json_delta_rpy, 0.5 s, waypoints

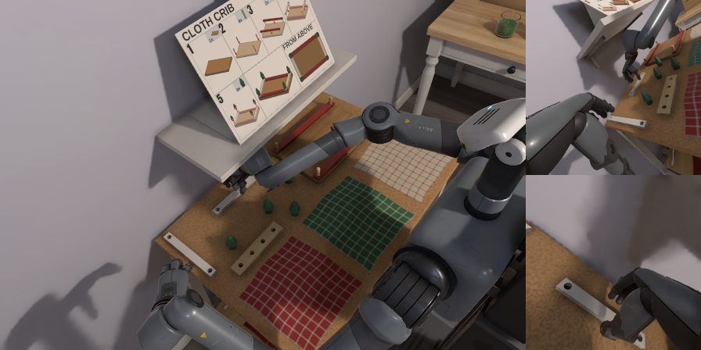R 692 139 42, -1 0 -100, 100 3 -1, 40, tips 16 18 124, 26 75 125, 6 76 125, -13 40 67. L 483 487 146, 21 -16 -97, -77 58 -26, 96, tips 17 13 122, 29 -106 123, 6 -107 125, -18 -107 121. Base. Camera 15 584 1058, 49 -41 -77, -72 -69 -9

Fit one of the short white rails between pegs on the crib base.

{"right": {"position": {"x": 1.5, "y": -0.8, "z": -25.5}, "rotation": {"roll": 0.0, "pitch": 0.6, "yaw": 0.1}, "thumb": {"thumb_x": 0.1, "thumb_y": 0.0, "thumb_z": 0.0}, "index": {"index_x": 0.2, "index_y": -0.2, "index_z": 0.0}, "middle": {"middle_x": 0.0, "middle_y": -0.1, "middle_z": 0.0}, "ring": {"ring_x": -0.2, "ring_y": 0.0, "ring_z": 0.1}}, "left": {"position": {"x": -0.1, "y": -0.5, "z": 0.4}}, "base": {"forward": 0.2, "left": 0.0, "turn_left": 0.0}}
